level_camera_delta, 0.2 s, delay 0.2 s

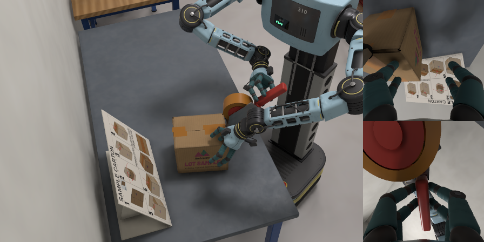R 209 1068 964, -7 -2 -100, 75 65 -6, 15, tips 17 -18 130, 19 14 130, -19 17 130, -19 -15 130. L 39 1214 858, -60 80 8, -9 4 -100, 95, tips 19 56 131, 19 -56 131, -19 -55 131, -19 55 131. Base. Camera 2192, -6 77 63, 100 7 0

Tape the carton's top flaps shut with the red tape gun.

R508524496503501509485t501526487i500465477m500463477r500535477 L500511496496501499485t500500500i500514502m500500500r500500500 B500500500
